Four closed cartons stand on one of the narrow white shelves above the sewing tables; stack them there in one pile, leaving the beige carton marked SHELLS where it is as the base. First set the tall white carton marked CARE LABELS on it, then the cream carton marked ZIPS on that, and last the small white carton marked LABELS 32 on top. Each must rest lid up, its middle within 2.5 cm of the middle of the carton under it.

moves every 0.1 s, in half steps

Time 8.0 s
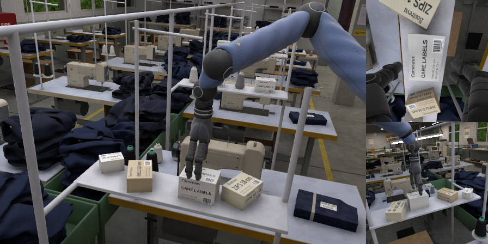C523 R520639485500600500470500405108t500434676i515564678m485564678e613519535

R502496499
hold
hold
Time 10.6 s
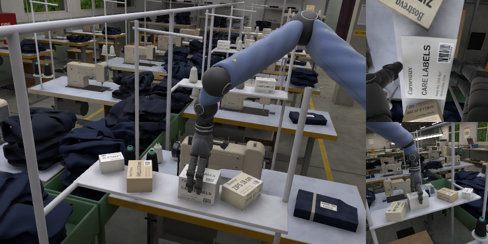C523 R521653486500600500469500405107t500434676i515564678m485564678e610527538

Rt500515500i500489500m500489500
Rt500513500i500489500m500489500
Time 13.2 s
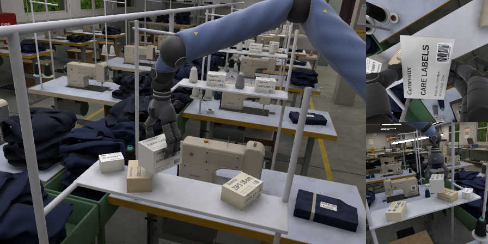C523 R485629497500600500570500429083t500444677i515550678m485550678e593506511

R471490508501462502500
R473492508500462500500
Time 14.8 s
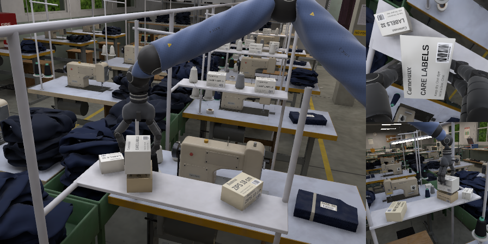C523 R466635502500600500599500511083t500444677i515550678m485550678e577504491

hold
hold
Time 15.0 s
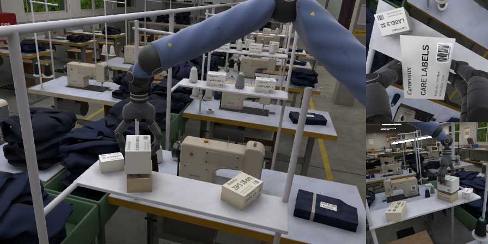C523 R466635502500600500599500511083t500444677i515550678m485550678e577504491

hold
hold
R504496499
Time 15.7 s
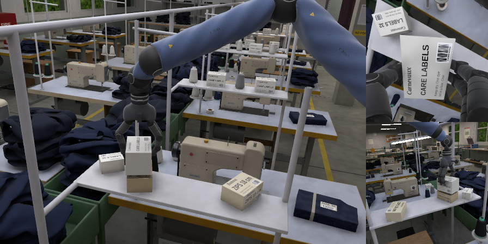C523 R467636503500600500599500511083t500444677i515550678m485550678e577505492

R506502500
R504502499
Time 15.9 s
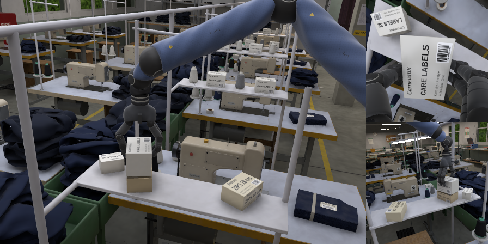C523 R467637503500600500599500511083t500444677i515550678m485550678e577505492

R504502499
R504502499
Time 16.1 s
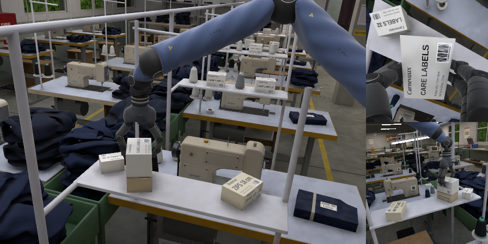C523 R467638503500600500599500511083t500444677i515550678m485550678e577506492

R504504499
R504504499
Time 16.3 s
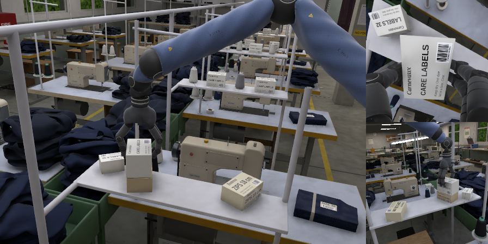C523 R467639503500600500599500511083t500444677i515550678m485550678e576506493

R504504499
R504494499
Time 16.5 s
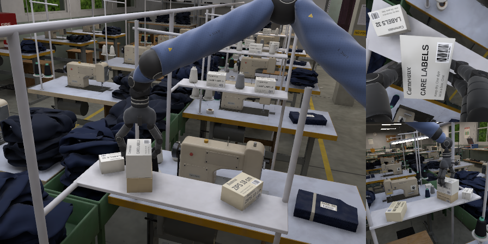C523 R467639503500600500599500511083t500444677i515549678m485549678e576506492

hold
hold
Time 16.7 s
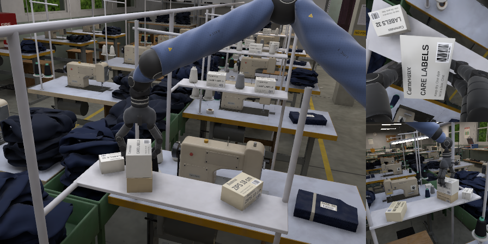C523 R467639503500600500599500511083t500444677i515549678m485549678e576506492

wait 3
R504496499t500511499i500491499m500491499
Rt500501500i500499500m500499500
Rt500499500i500502500m500502500
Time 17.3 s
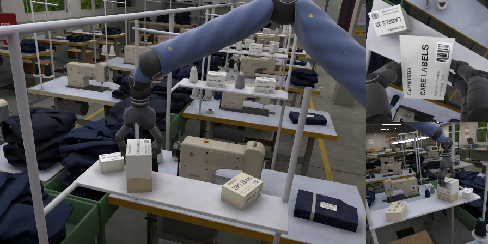C523 R467639503500600500599500511087t500442677i515551678m485551678e576506493

Rt500498500i500503500m500503500
Rt500497500i500503500m500503500
hold
Ri500502500
Rt500501500i500504500m500504500
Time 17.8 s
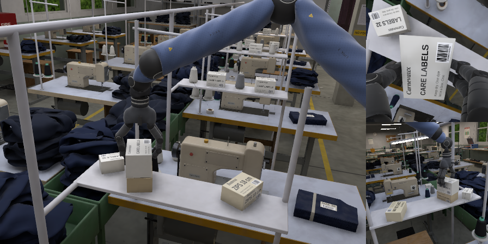C523 R467639503500600500599500511092t500439677i515554678m485554678e576506493

R502486499t500495500i500510500m500510500
R502466499
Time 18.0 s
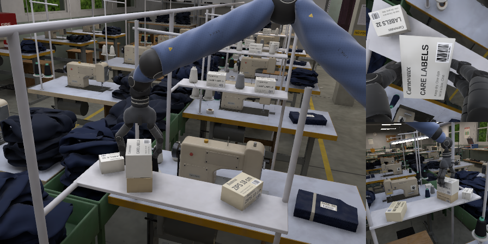C523 R467638503500600500599500511096t500439677i515558678m485558678e577506492

R514448497500502500500t500495500i500507500m500507500
R536438493502506499500
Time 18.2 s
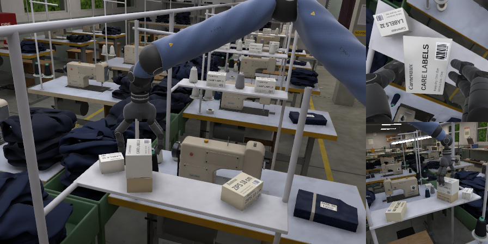C523 R468633503500600500599500510106t500435677i515563678m485563678e579503492

R562448488504514501500
R589468482506520500500e554484542
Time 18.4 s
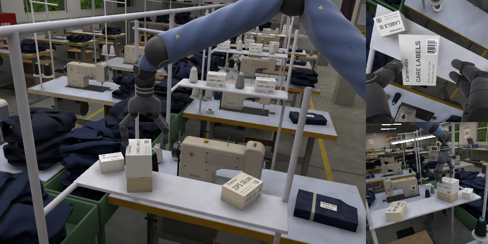C523 R473628502499600502600501506108t500434677i515564678m485564678e584498493

R605484479508522499500e558490553
R608490480510524498500e557500558
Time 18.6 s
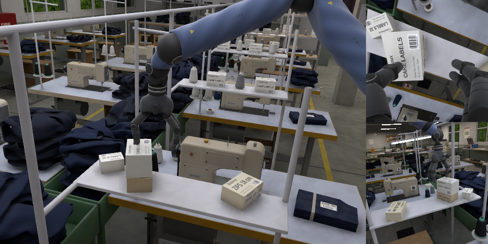C523 R484626499499600504600501497108t500434677i515564678m485564678e593497500

R607492478509526497500e552506555
R609496477509526495500e546504543
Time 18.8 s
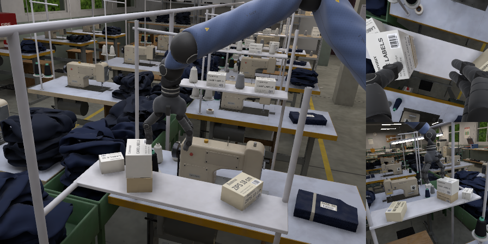C523 R495625497499600508599502488108t500434677i515564678m485564678e600496506

R608500475511526494500
R608506475511526494500
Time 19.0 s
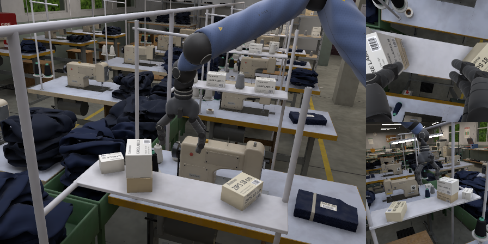C523 R506625495501599511598501479108t500434677i515564678m485564678e606495510

R609514477511528494500
R608522480511528494500
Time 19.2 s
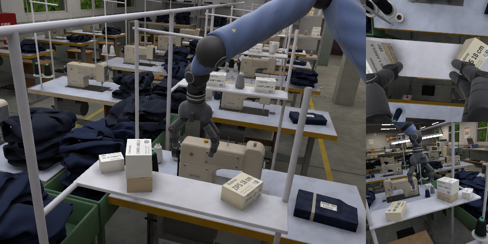C523 R517627493504599515595501469108t500434677i515564678m485564678e611494512

R605528479508528493500
R603534479508530493500
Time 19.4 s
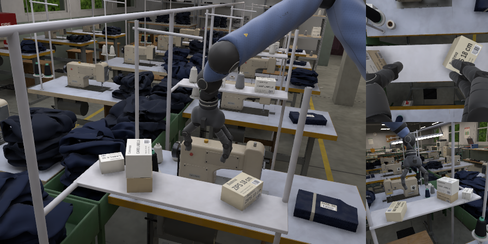C523 R528630491507598518592501460108t500434677i515564678m485564678e615494514

R599540479510530492500
R599542479510530492500e494510507
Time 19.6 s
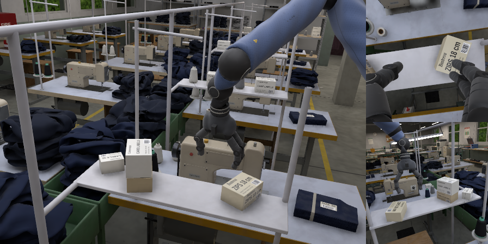C523 R539634489511597520587501450108t500434677i515564678m485564678e616495515

R592542479508528493500e492512507
R583542482506524493500
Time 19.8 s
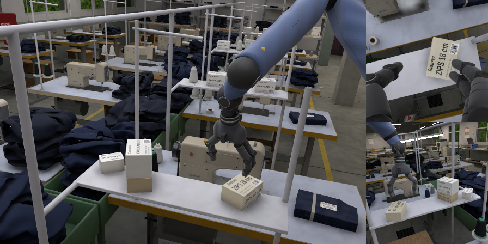C523 R548639487515596522581501441108t500434677i515564678m485564678e616495516

R565538487504520492500
R546530492502514495500
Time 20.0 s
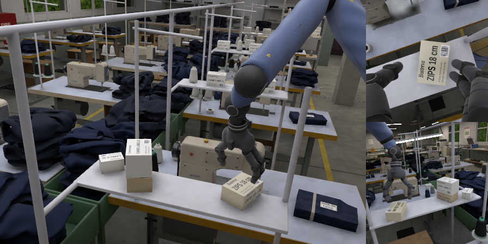C523 R556643485518596523576501435108t500434677i515564678m485564678e615497517

R528520494503508497500
hold
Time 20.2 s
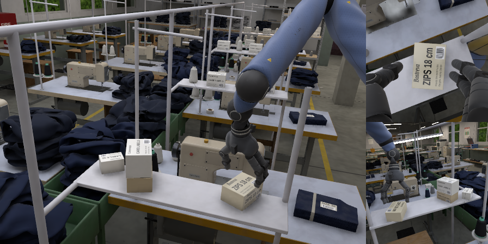C523 R559646485520595523574501433108t500434677i515564678m485564678e614499518

R505498496
hold
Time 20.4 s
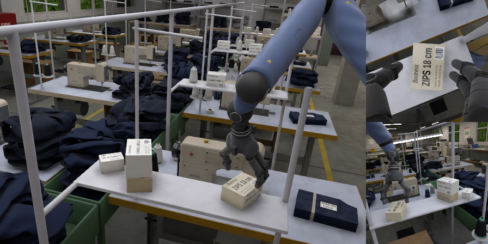C523 R559646485520595523574501433108t500434677i515564678m485564678e613499518

hold
R503508497
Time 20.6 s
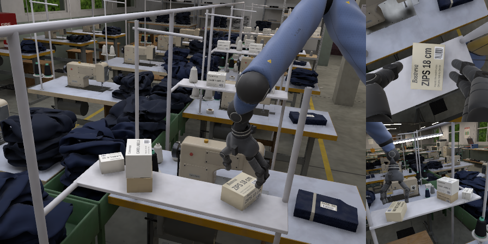C523 R559646485521595523574501433108t500434677i515564678m485564678e613499518

R502522495
R500538494
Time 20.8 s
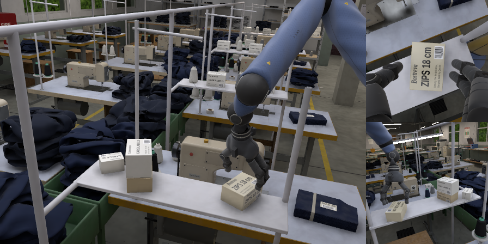C523 R559648484521595523574500433108t500434677i515564678m485564678e612500518

R501546496
R503546497
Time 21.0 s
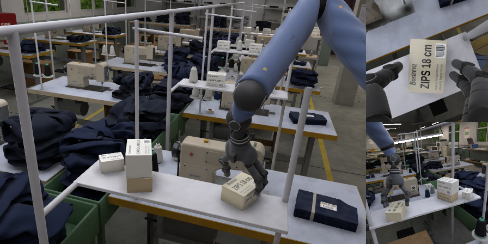C523 R559654484521595523574500433108t500434677i515564678m485564678e608504519

R504540499498500501500
R504530499
